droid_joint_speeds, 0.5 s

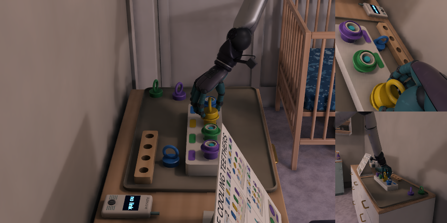R joints 38 68 38 103 26 -9 -85, 561 19 93, 1 0 -100, 87 50 1, 42, tips 16 19 124, 22 76 126, 4 75 126, -12 68 122, -28 70 109. Torso joints 892. Base. Camera 665 1368 839, 2 -87 -48, -100 0 -4

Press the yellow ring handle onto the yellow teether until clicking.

[0.00, 0.06, 0.00, -0.03, -0.03, -0.02, 0.00, 0.72, 0.003, 0.023, -0.012, -0.002, -0.013, -0.006, -0.001, -0.004, -0.003, 0.000, 0.000, 0.000, 0.000, 0.000, 0.000, -0.001, 0.000, 0.000, 0.000]
